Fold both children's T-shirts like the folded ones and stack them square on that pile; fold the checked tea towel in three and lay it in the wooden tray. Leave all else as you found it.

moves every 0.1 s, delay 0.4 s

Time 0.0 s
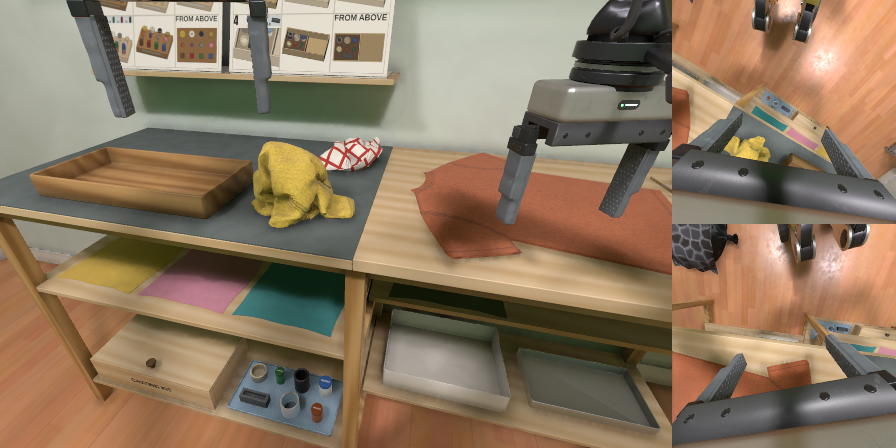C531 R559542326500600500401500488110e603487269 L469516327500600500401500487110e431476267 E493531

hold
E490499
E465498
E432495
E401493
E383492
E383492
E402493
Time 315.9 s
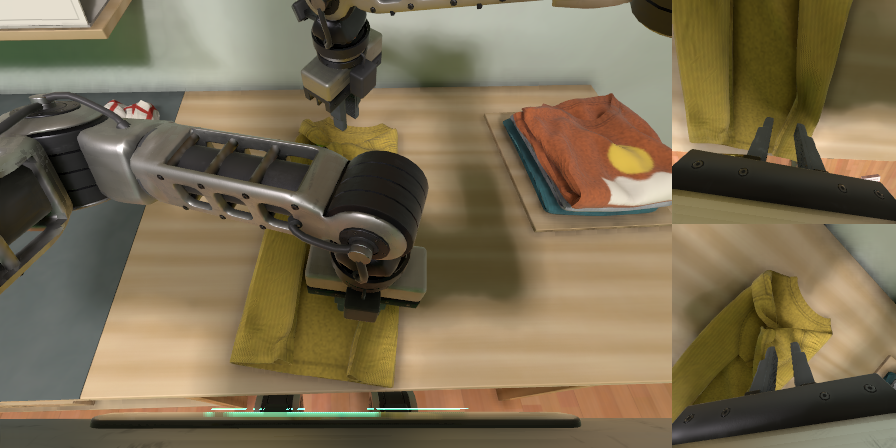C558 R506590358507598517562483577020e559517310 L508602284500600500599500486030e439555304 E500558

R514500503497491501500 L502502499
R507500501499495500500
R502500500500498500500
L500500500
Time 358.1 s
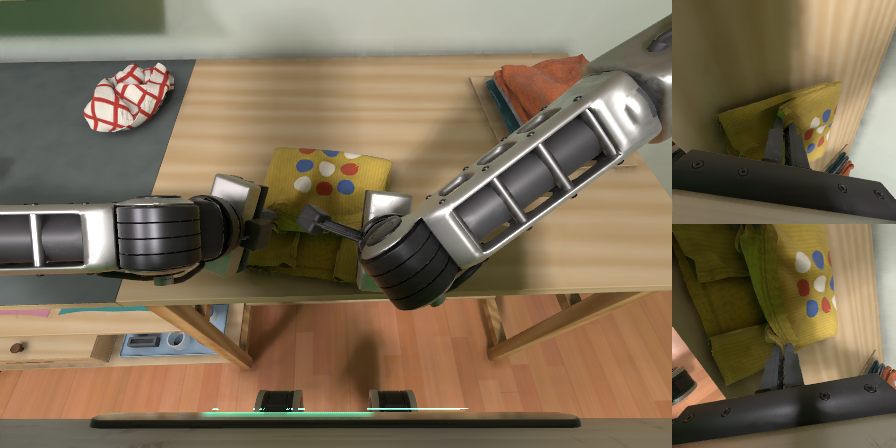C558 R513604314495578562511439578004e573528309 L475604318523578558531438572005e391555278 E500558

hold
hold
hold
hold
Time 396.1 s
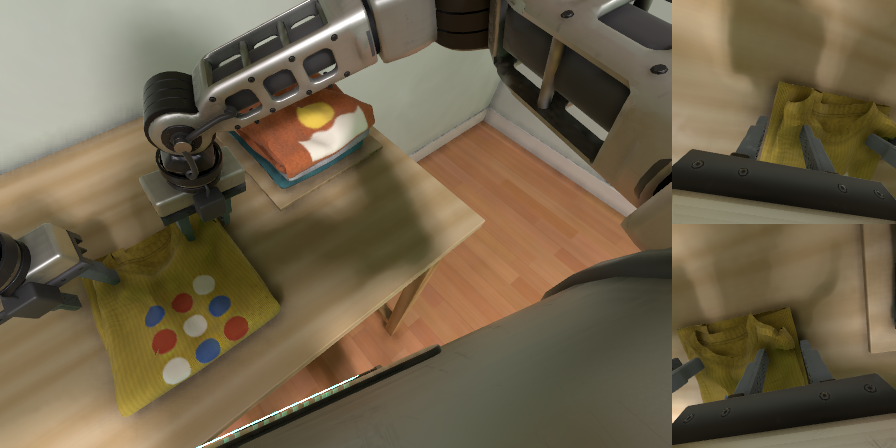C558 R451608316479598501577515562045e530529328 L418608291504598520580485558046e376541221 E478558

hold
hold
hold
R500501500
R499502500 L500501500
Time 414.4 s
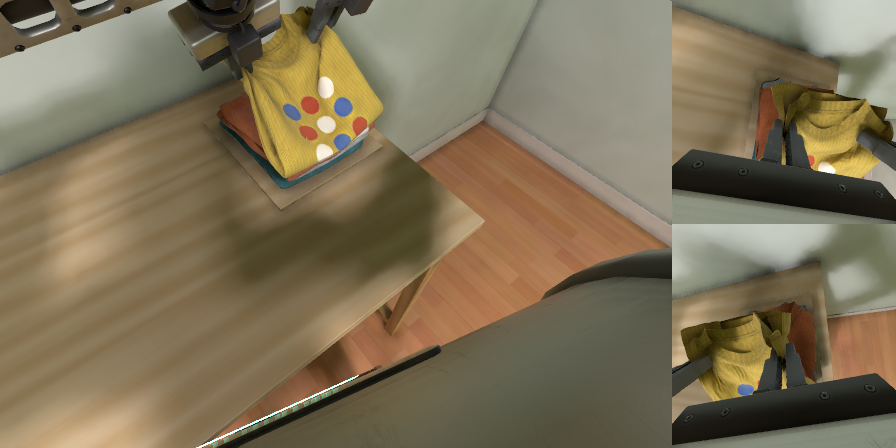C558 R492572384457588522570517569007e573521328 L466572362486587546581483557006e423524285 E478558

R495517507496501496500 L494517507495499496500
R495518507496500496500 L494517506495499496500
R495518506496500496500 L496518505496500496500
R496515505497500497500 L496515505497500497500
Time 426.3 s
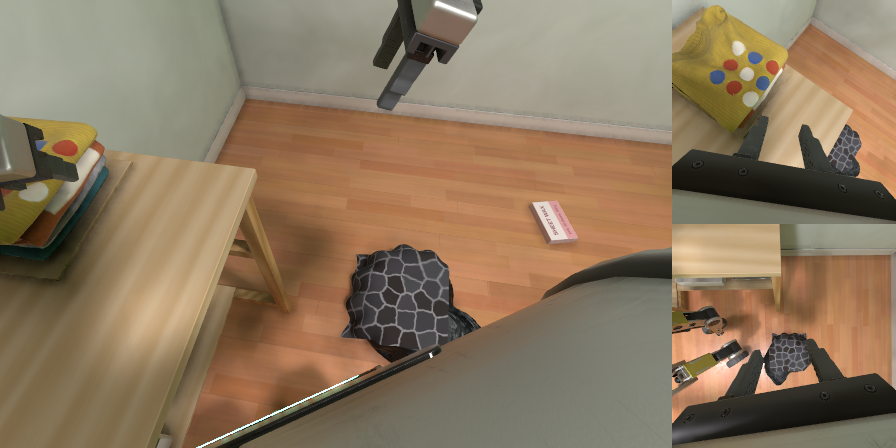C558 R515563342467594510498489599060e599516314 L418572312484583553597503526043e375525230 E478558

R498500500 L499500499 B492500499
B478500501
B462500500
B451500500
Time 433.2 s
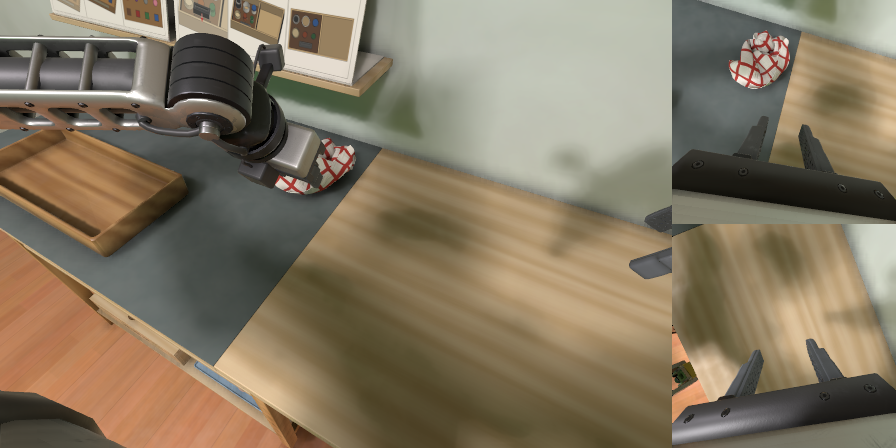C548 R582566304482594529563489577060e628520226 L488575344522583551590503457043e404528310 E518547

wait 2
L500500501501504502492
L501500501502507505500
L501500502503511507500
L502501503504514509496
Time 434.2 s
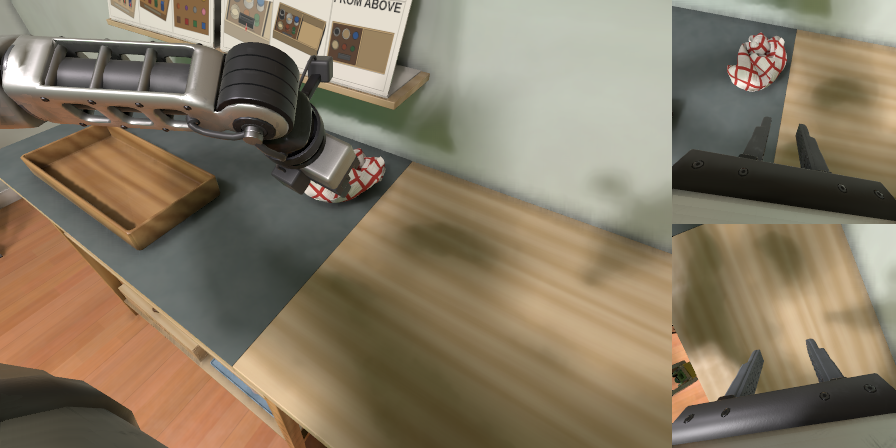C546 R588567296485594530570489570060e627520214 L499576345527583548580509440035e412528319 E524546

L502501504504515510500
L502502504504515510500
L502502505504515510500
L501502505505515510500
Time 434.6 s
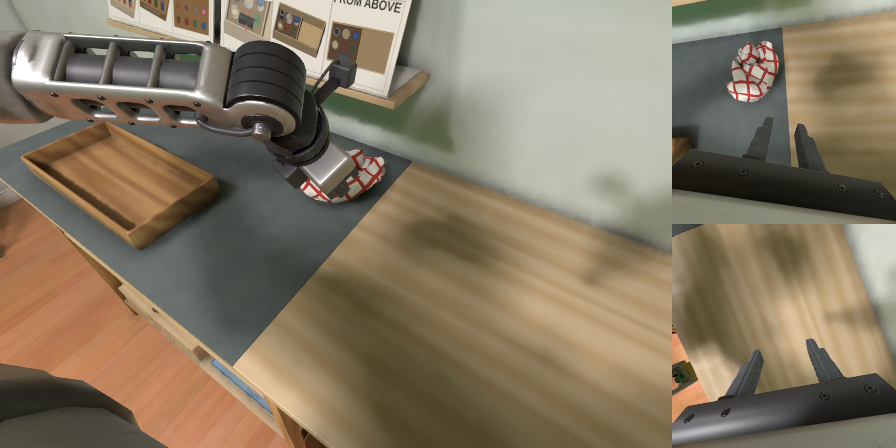C546 R588567296485594530570489570060e627520214 L500576346525584548564523427031e414527320 E524546

L501502505505516509500e504495501
L502502505504516509500
L502502506504515509500
L501503506504515510500
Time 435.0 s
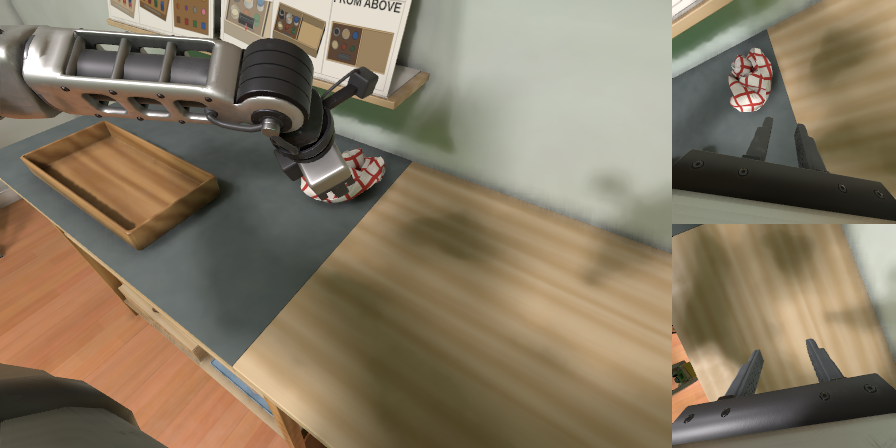C546 R588567296485594530570489570060e627520214 L501577348524585548542535416031e416527321 E524546

L501502506505515509500
L502502506506515509500
L502502507506515509500
L502503507506515508500
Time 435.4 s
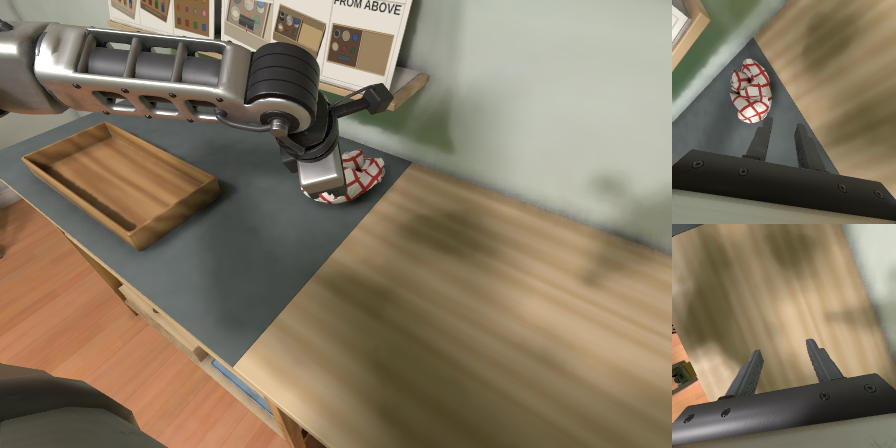C546 R588568296485594530570489570060e627520214 L501578350523585548513546412031e417526321 E524546

L502503507506516508500
L502504507506516508500
L502504508506515508500
L502505508507515508500
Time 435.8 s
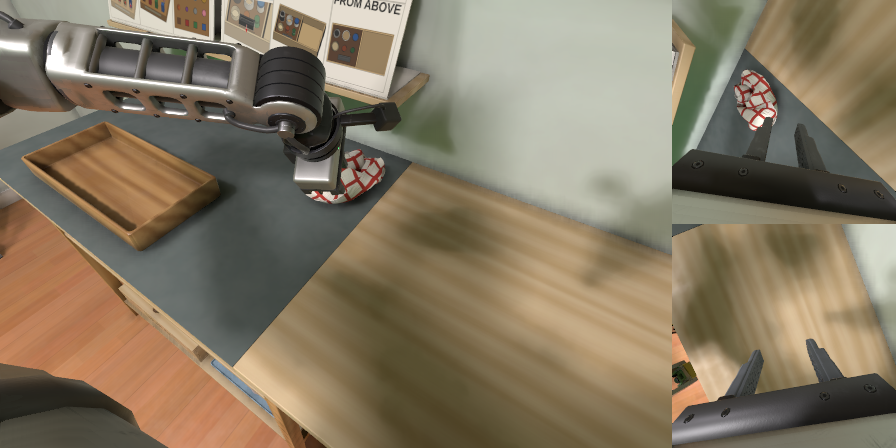C546 R588568296485594530570489570060e627520214 L502579353522584549486553416031e419525322 E524546

L502505508507515508500e500495500
L502505508506515508500e501495500
L503504509506515508500
L503505509506516508500
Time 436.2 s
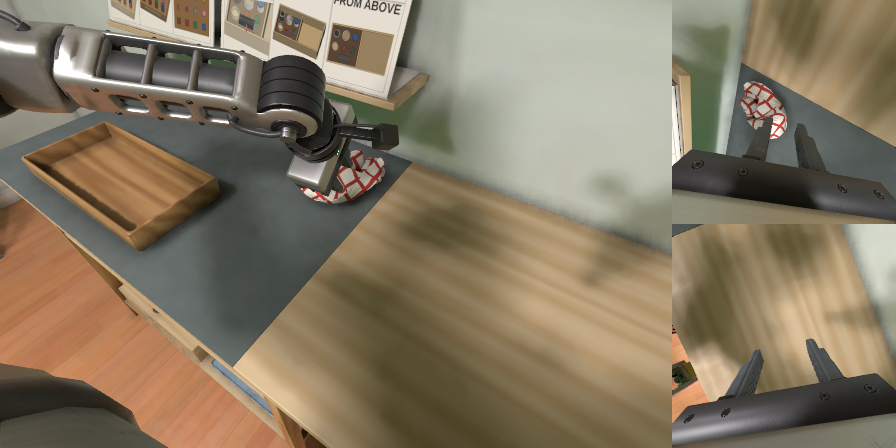C546 R588568296485594530570489570060e627520214 L503581356524582552461557427031e419525322 E524546

L503506509506516508500
L503506510506515508500
L503506510506515508500
L503506511506515508500
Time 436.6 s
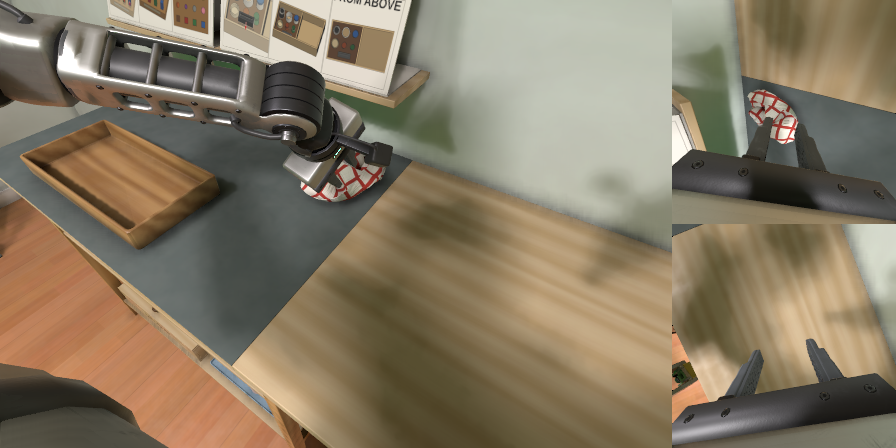C546 R588566296485594530570489570060e627520214 L504582360526580554442557442031e420523322 E524546

L503506511507515508500
L503506512507515509500
L504505513507515509500
L506505514508514509500
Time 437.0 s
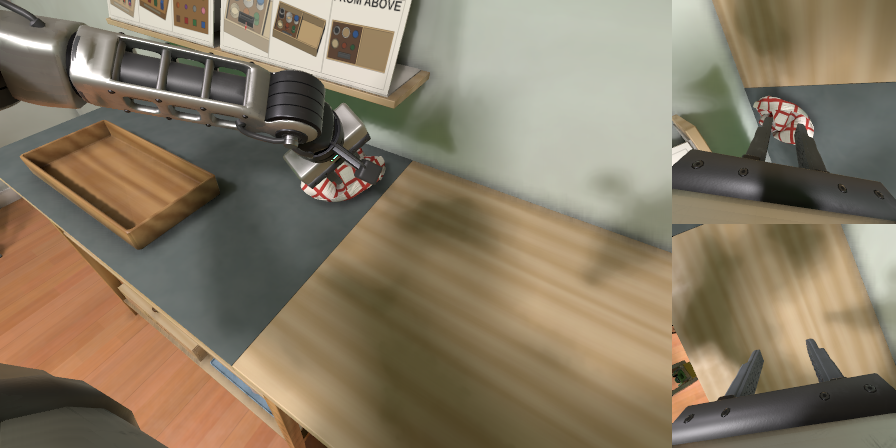C546 R588566296485594530570489570060e627520214 L505584364529579555422552466031e421523323 E524546

L506506515508514509500
L507506516508514509500
L508506517508514509500
L509506517508514509500e516496505
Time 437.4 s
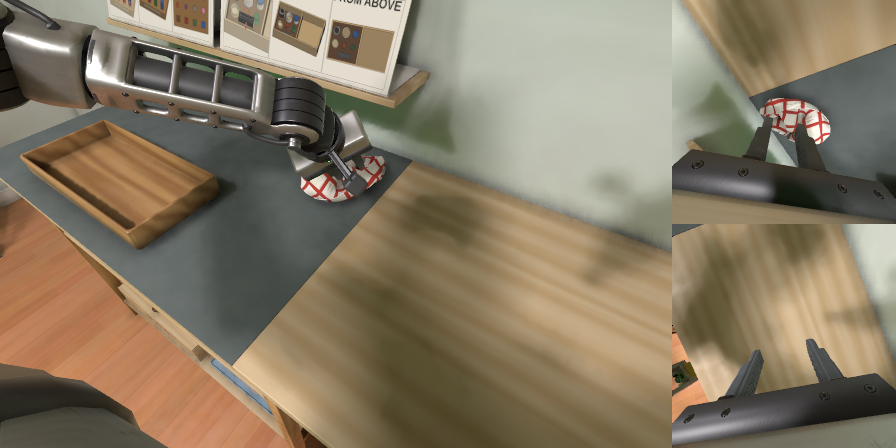C546 R588566296485594530570489570060e627520214 L507587370531577556411544490031e423523324 E524546

L509507518508514509500
L510506519508514509500
L510507519508513509500
L510506519508513509500
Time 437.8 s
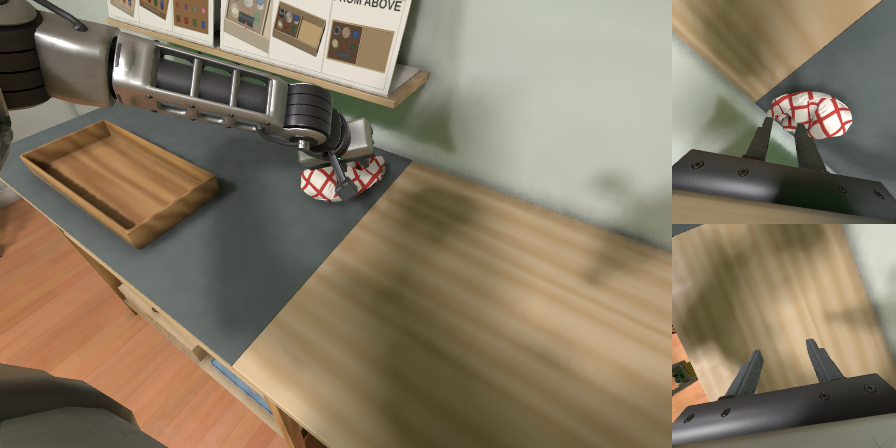C546 R588566296485594530570489570060e627520214 L510590376533574558406531514031e427523325 E524546

L508506516507511508500
L506504512505508505500
L503502506502505503500
L501500502501502501500
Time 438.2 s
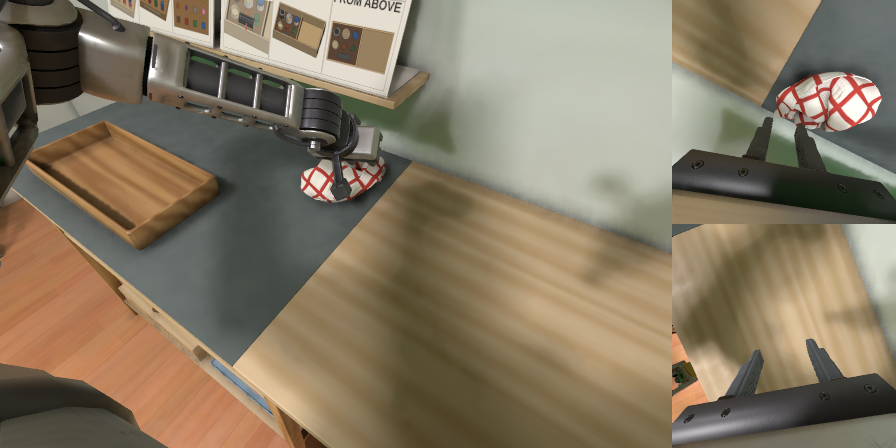C546 R588567296485594530570489570060e627520214 L514593385535572560408515536031e434522327 E524546

hold
hold
hold
hold
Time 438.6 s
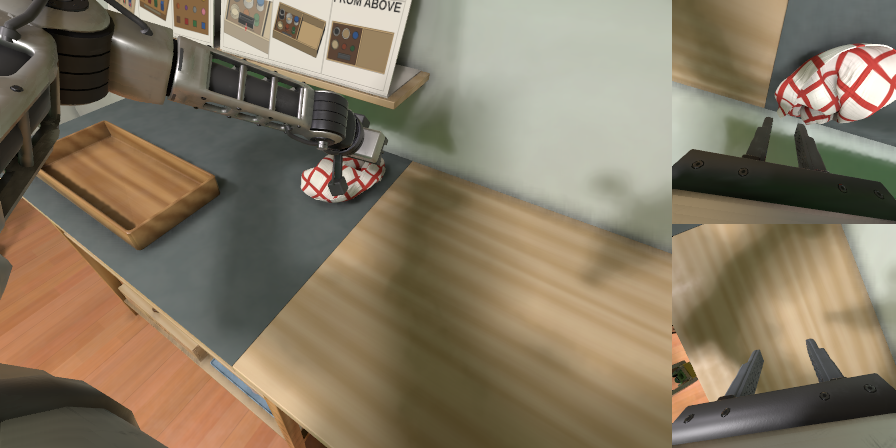C546 R588567296485594530570489570060e627520214 L517595390537571560413504549031e439523328 E524546

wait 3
L503502503500500500495
L506503507
L509506511
L510508513
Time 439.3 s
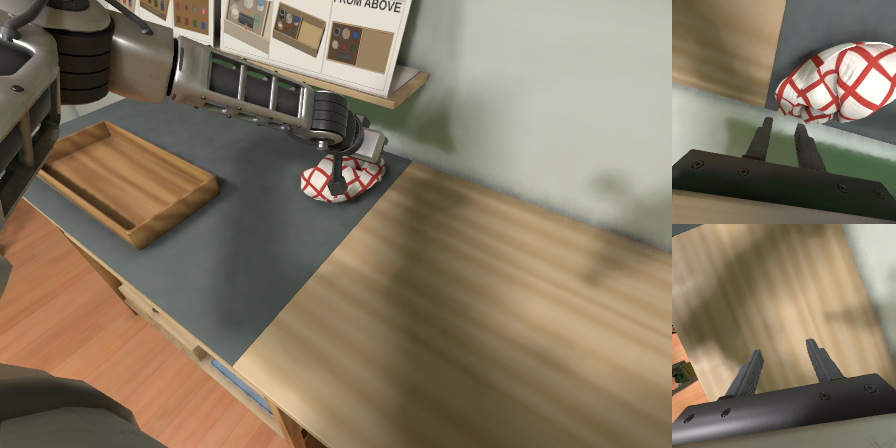C546 R588567296485594530570489570060e627520214 L517595390537571560413504549031e439523328 E524546

L510510513
L509510513
L508513512
L508514511
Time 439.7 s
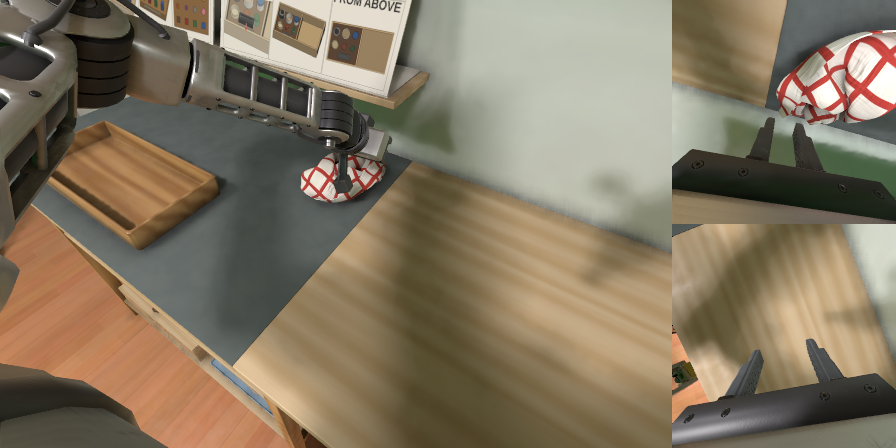C546 R588567296485594530570489570060e627520214 L520597393537571560413504549026e443524329 E524546

L506513508e511515500
L504509506e507513500
L501505504e504507500
L501502501e502502500
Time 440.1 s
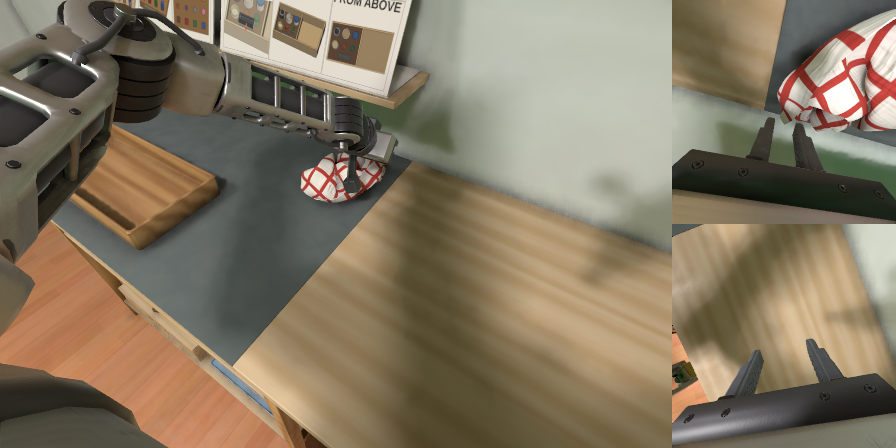C546 R588567296485594530570489570060e627520214 L523602399537571560413504549026e450528330 E524546

Le499502500
hold
L499500500499499500500
hold
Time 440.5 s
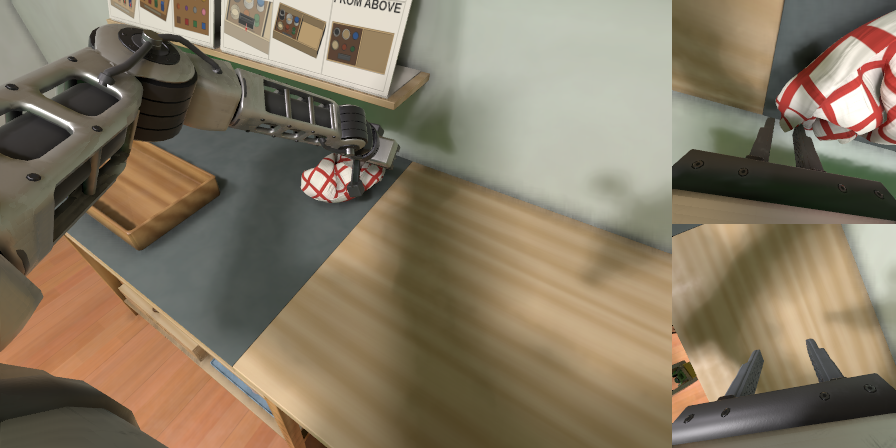C546 R588567296485594530570489570060e627520214 L525605401537571560413503549026e454533329 E524546

hold
L500500500500500500495
hold
L500500500500500500495
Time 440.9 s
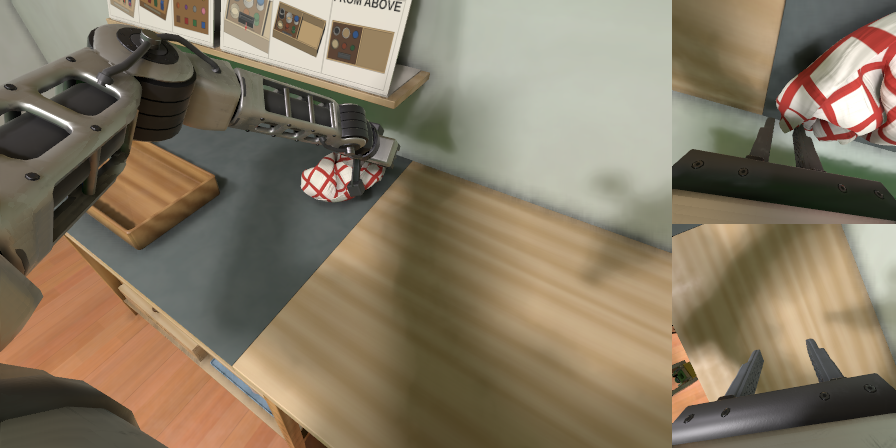C546 R588567296485594530570489570060e627520214 L525605401536571560413504548026e453533329 E524546

L500500500500500500495
L500500500500500500495
L500500500500500500495
L500500500500500500495
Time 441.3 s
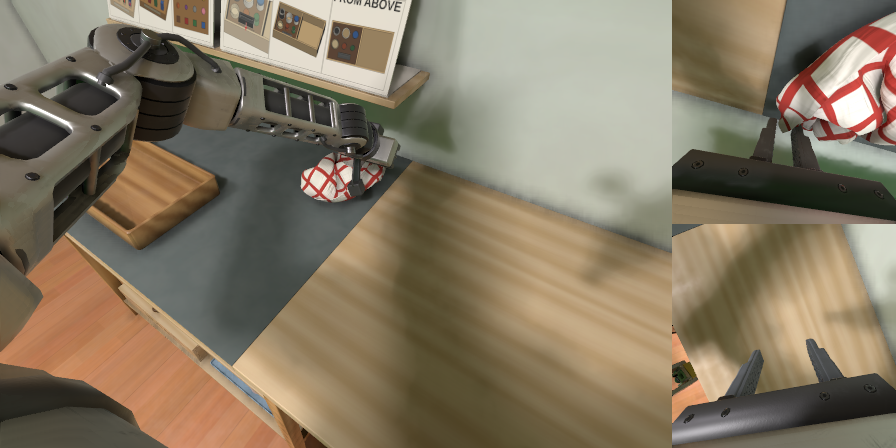C546 R588567296485594530570489570060e627520214 L525605401536571560413504548019e454533329 E524546

L500500500500500500497
L500500500500500500497
hold
L500500500500500500497
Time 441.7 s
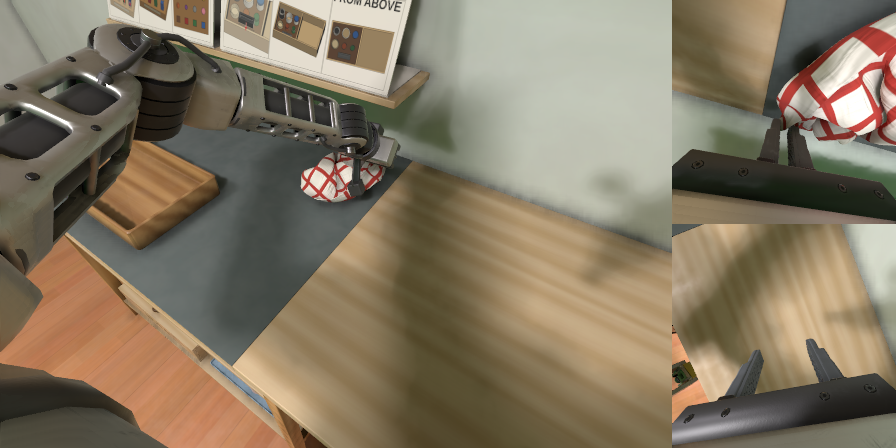C546 R588567296485594530570489570060e627520214 L525605401536571560413504548009e454533329 E524546

hold
hold
L500500500500500500504
hold
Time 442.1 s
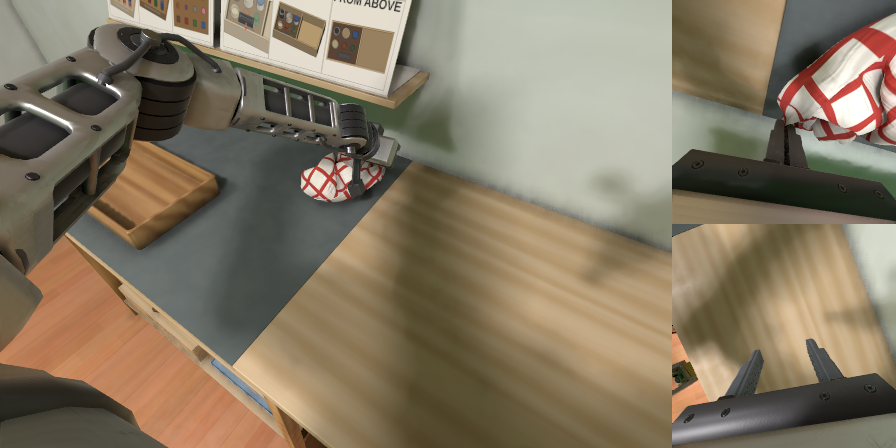C546 R588567296485594530570489570060e627520214 L525605401536571560413504548002e454533329 E524546

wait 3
L496496492
L492491482
L489484473501501499500
L487481467
L487478464499498499500
L489475464498497498500
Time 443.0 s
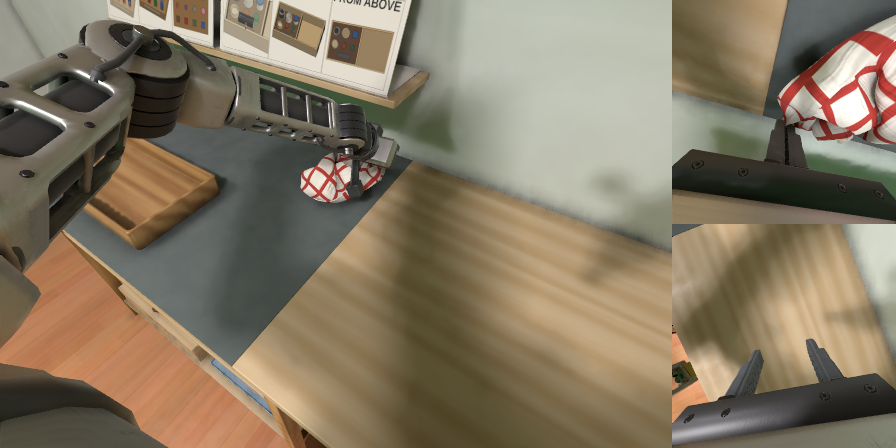C546 R588567296485594530570489570060e627520213 L524604399536571560413504548002e452532329 E524546

L490473465498497497500
L490472467498496497500
L490471470498496496500
L491469473497496496500
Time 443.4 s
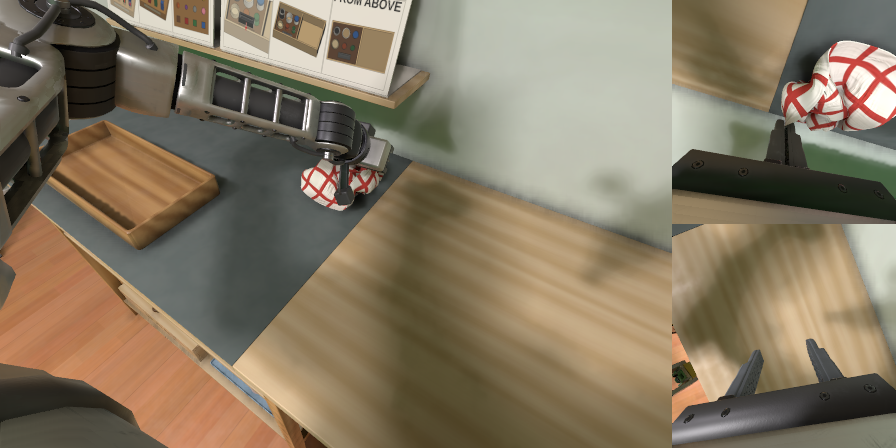C546 R588567296485594530570489571060e627520214 L519595384537570561412505547002e439527329 E524546

L491466476497495496500e484484492
L492464478498495496500e484482491
L492462480498495495500
L492461481498495495500
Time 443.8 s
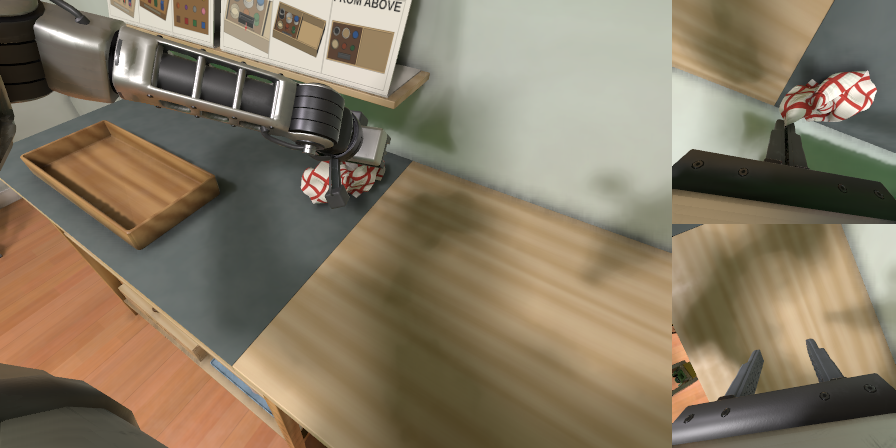C546 R588567296485594530570489570060e627520214 L514583371537570561410511542002e428521325 E524546

L492459482498495495500
L492459483498495495500
L493459484498495495500
L493459484498495495500
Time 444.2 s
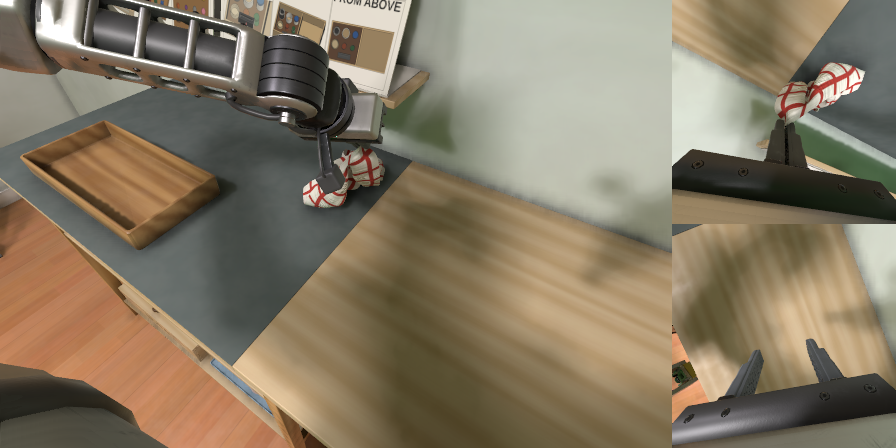C546 R588567296485594530570489571060e627520214 L511567361538569562408519535002e421515321 E524546

L492459484499495495500e490485489
L492459484500496494500e490485488
L492459485500496494500
L492459486500496494500
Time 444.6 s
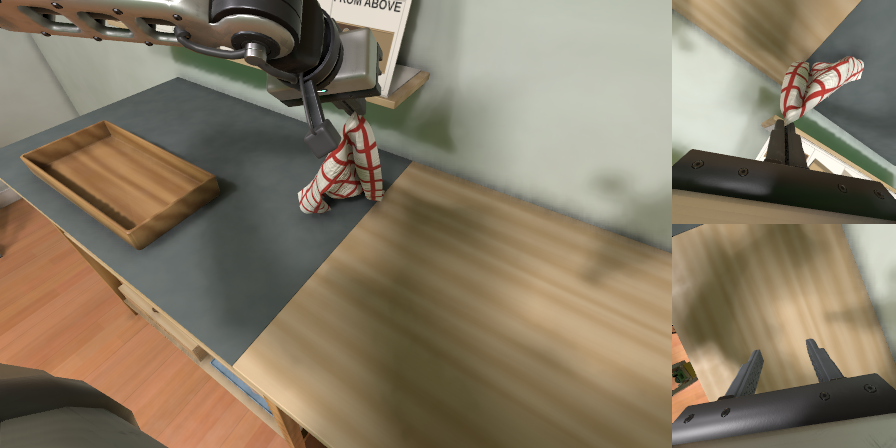C546 R588567296485594530570489570060e627520214 L507549354539568562408527528002e415509317 E524546

L492459486501496494500
L492459486501495494500
L492458487500495494500
L493457489500496494500e497487490
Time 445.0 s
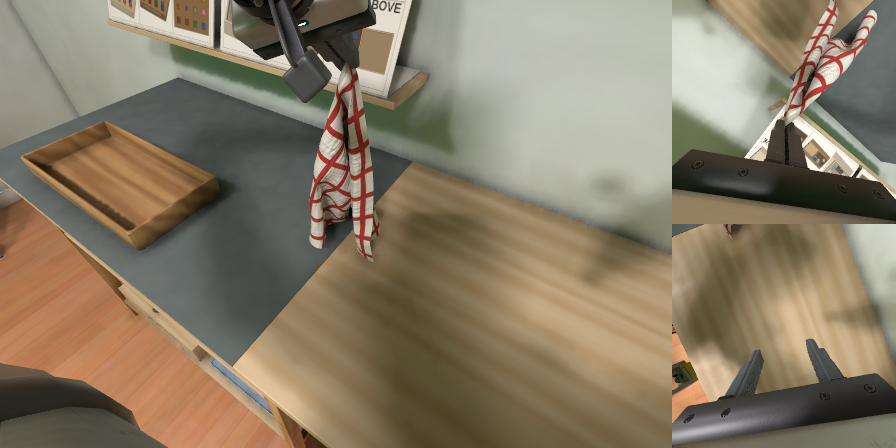C546 R588567296485594530570489571060e627520214 L504532347540565565409535522002e410504312 E524546

L493457490500496493500e498487490
L494457491501496493500e500487491
L495457492501496493500e501486492
L495457492501496493500
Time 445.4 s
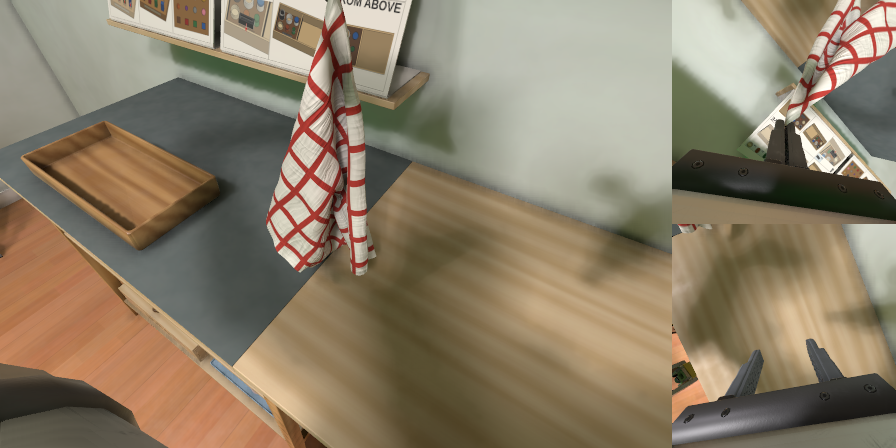C546 R588567296485594530570489570060e627520214 L500513341542561568411543516002e408500308 E524546

L495455493500496492500
L496457494500496492500
L497464496501496494500
L498473497501497495500
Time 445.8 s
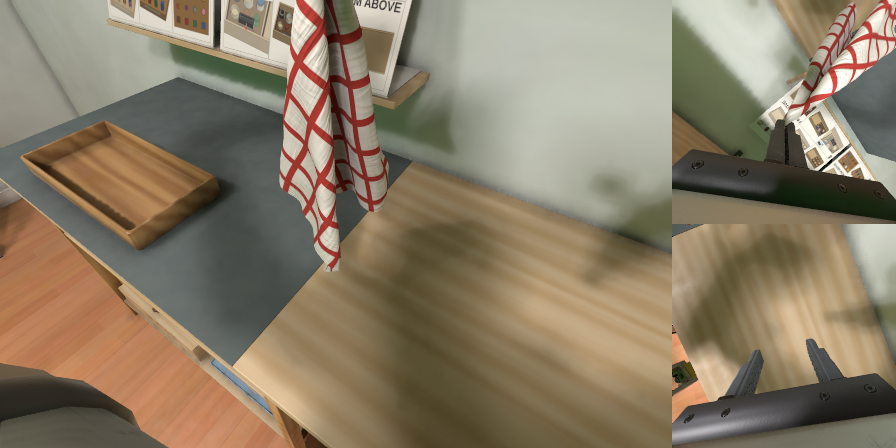C546 R588567296485594530570489570060e627520214 L498495337544555571415552512002e408494304 E524546

L499485499
hold
hold
hold
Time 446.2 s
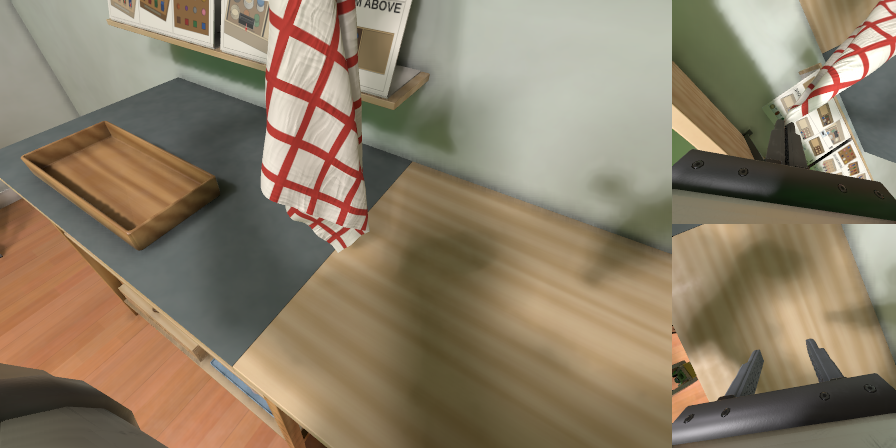C546 R588567296485594530570489570060e627520214 L496478335545551574420560507002e410488302 E524546

hold
hold
hold
E500499
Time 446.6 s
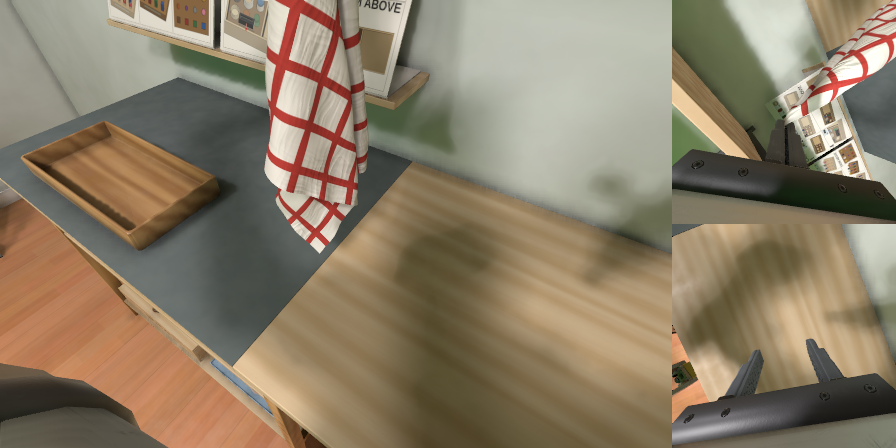C546 R588567296485594530570489570060e627520214 L496476335545550574421561507002e411487301 E524546

E500484
E500458
E500434
E500427
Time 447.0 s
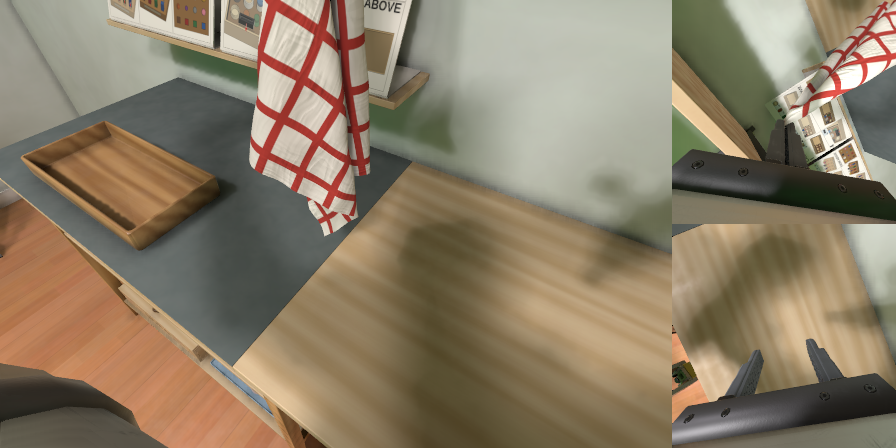C546 R588567296485594530570489570060e627520214 L496476335545550574421561507002e411487302 E524546

E500444
hold
hold
hold
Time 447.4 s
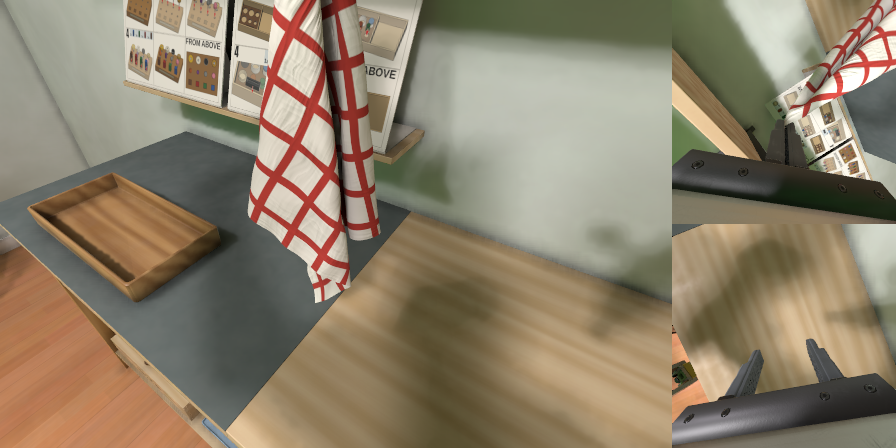C538 R588570294485594530570489570060e627523212 L496479333545550574421561507002e411490300 E524538

hold
hold
hold
hold
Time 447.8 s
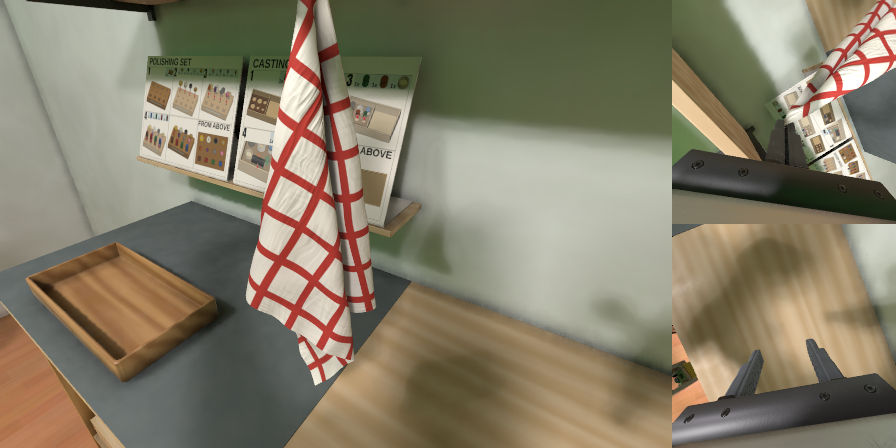C527 R588574293485594530570489571060e627527211 L496483332545550574421561507002e411494298 E524527

hold
hold
hold
hold
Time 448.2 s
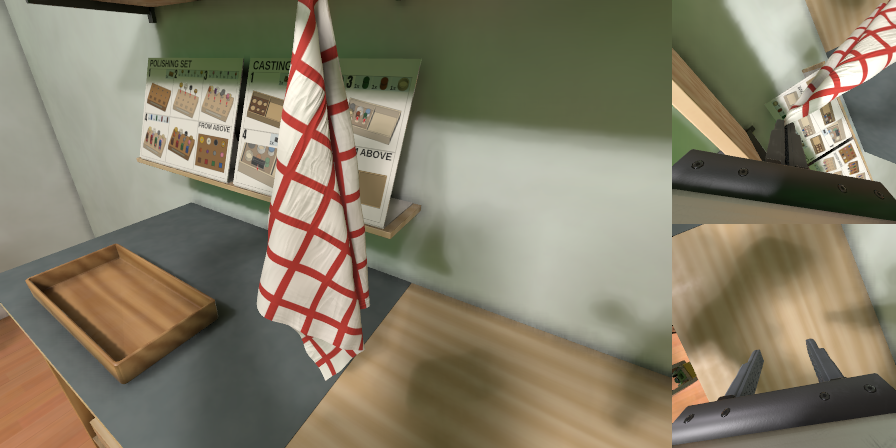C527 R588574293485594530570489571060e627527211 L496483332545550574421561507002e411494298 E524527

hold
hold
hold
hold
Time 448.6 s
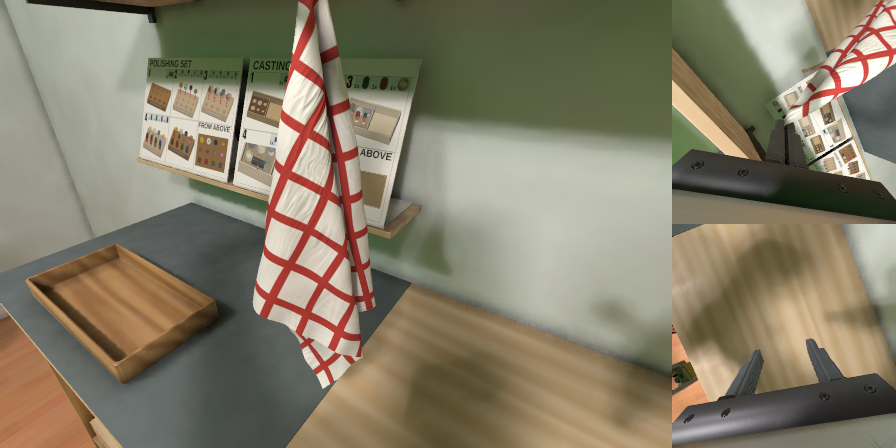C527 R588574293485594530570489571060e627527211 L496483332545550574421561507002e411494298 E524527

hold
hold
hold
hold
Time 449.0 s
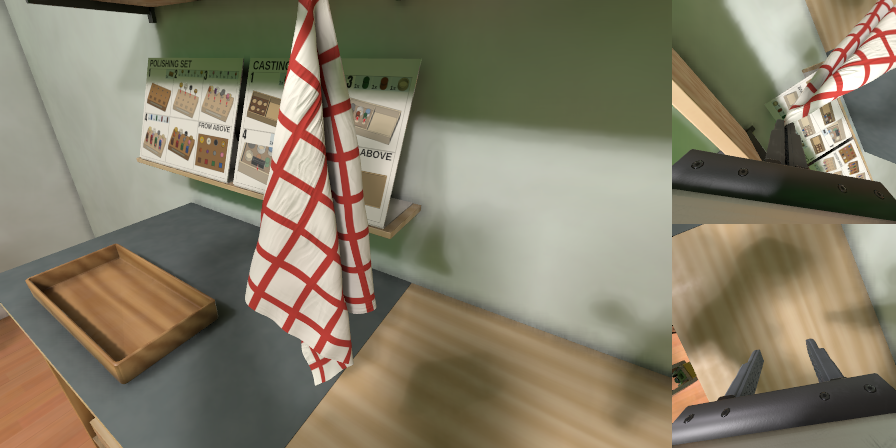C527 R588574293485594530570489571060e627527211 L496483332545550574421561507002e411494298 E524527

hold
hold
hold
hold
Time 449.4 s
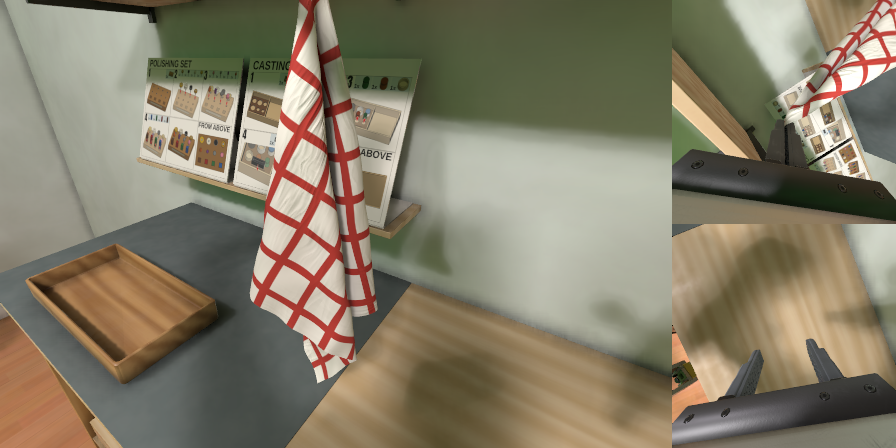C527 R588574293485594530570489571060e627527211 L496483332545550574421561507002e411494298 E524527

hold
hold
hold
hold
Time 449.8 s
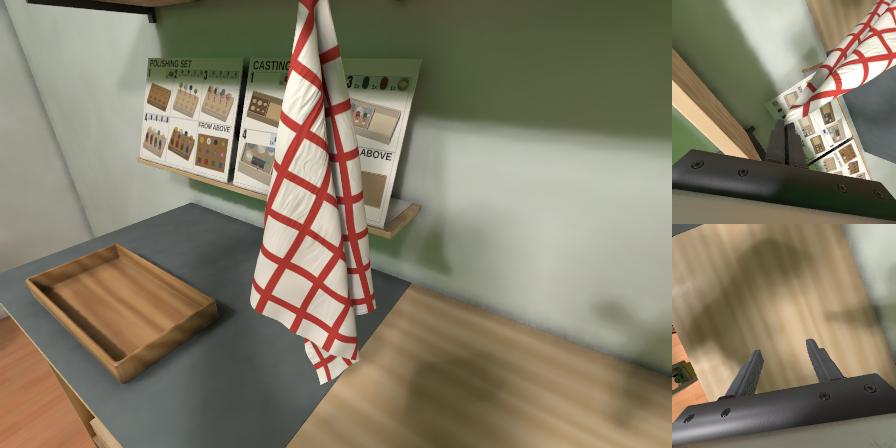C527 R588574293485594530570489571060e627527211 L496483332545550574421561507002e411494298 E524527

hold
hold
hold
hold
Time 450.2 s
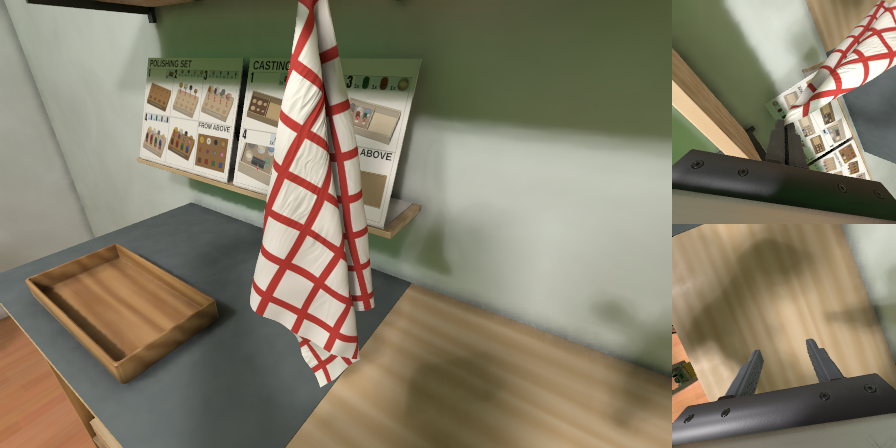C527 R588574293485594530570489571060e627527211 L496483332545550574421561507002e411494298 E524527

hold
hold
hold
hold
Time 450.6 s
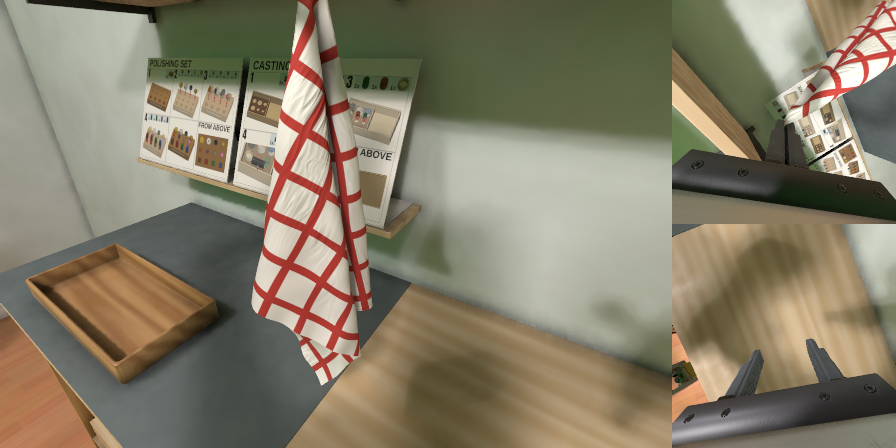C527 R588574293485594530570489571060e627527211 L496483332545550574421561507002e411494298 E524527

hold
hold
hold
hold
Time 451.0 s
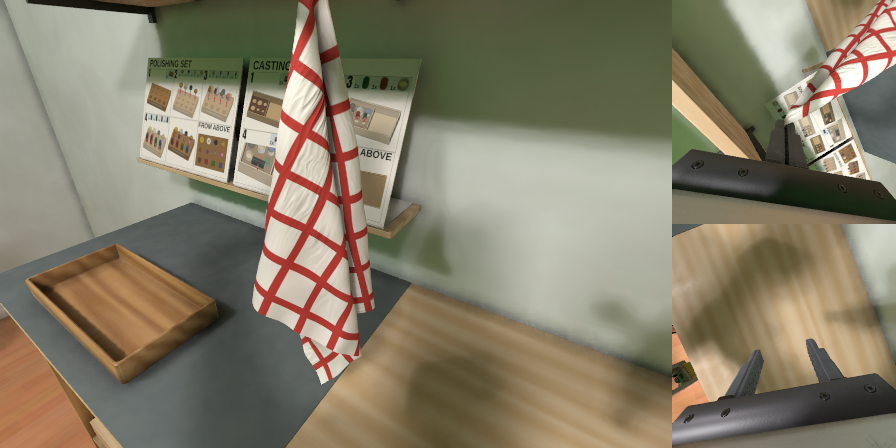C527 R588574293485594530570489571060e627527211 L496483332545550574421561507002e411494298 E524527

hold
hold
hold
R495499503502499502492 L500500500501501502500
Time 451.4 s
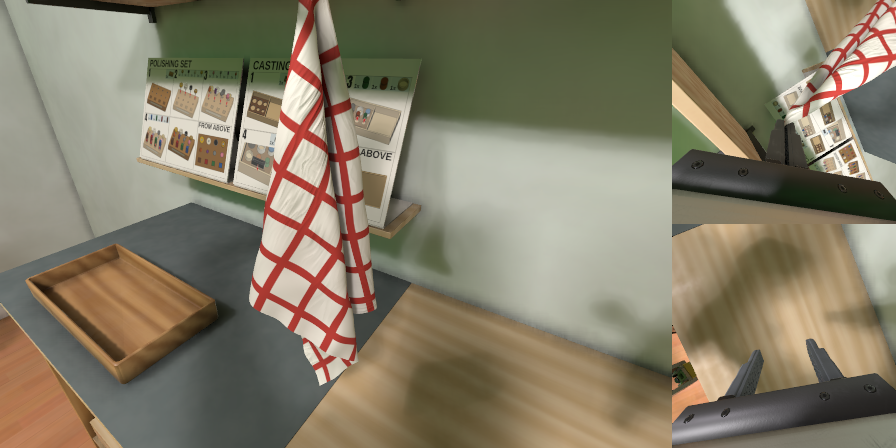C527 R588574293485594530570489571060e627527211 L496483332545550574421561507002e411494298 E524527

R490497506504497505500 L500500500503503505500
R484496509506495508500 L500500500505505507500
R481495510507495509492 L500500500506506509500
R479495511507494510500 L499500500506507510500e498499497
R478495511508494511500 L500499499506507510500
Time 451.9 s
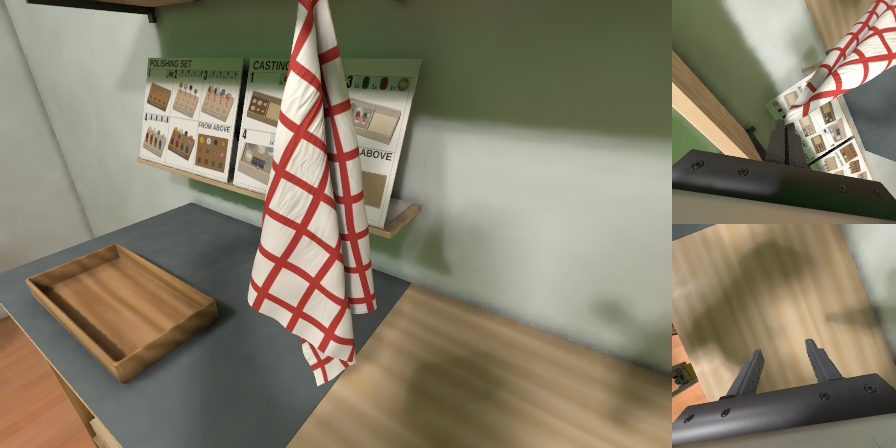C527 R587574294482593532569489571052e627527211 L496483332545550574420559508002e411494298 E524527

R478495511508494511500 L500499499506507510500
R479495510508494510500 L500500500506507510500
R479496510508494510500 L500500500506507510500
R479496509508494511500 L500500500507507510500
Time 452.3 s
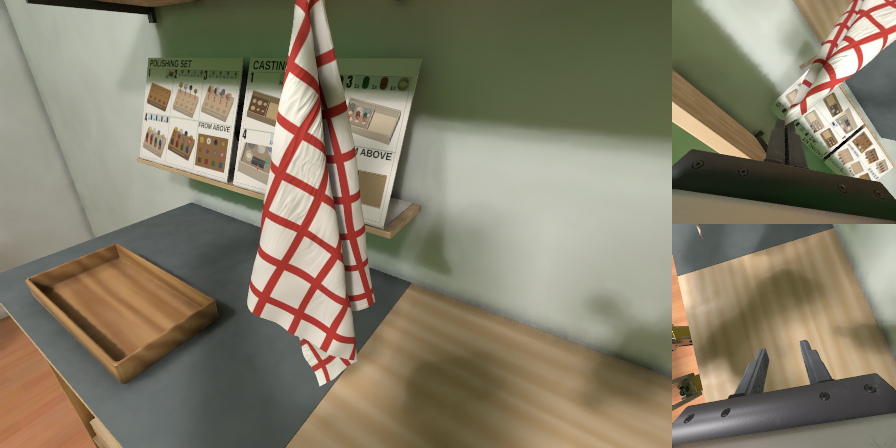C527 R579572298467586539565491576044e627529211 L496483332545550574414547521002e411494298 E524527

R479496508507494511500 L500500500507507510500
R479496508506494511500 L500500500506507511500
R479496508505494512500 L500500500506507511500
R479497507504494512500 L500500500506507510500
